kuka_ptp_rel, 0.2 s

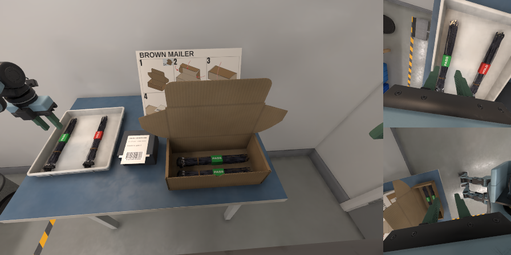R joints 156 63 -83 132 -46 107 -13, 284 -259 374, 0 0 -100, -100 0 0, 36. L joints 110 47 -87 51 88 -85 6, 618 485 92, 1 0 -100, 3 -100 0, 37. Torso joints 403. Base. Camera 193 -5 526, 66 -4 -75, -6 -100 0

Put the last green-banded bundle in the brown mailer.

L: PTP_REL {A1 -2.78, A2 -0.86, A3 0.42, A4 -1.76, A5 -0.37, A6 2.53, A7 -0.91}
